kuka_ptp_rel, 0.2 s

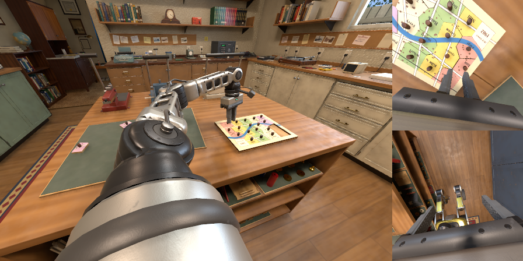R joints 152 40 -109 107 -40 100 -116, 305 -153 331, 0 0 -100, 0 -100 0, 110. L joints 64 78 -53 66 89 -97 100, 409 571 75, 6 -13 -99, -92 -38 0, 24. Torso joints 293. Base. Head 72 35. Camera 67 84 404, 25 78 -57, 95 -31 0

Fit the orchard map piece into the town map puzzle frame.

L: PTP_REL {A1 -4.13, A2 7.20, A3 -0.12, A4 3.14, A5 5.29, A6 0.76, A7 -14.54}
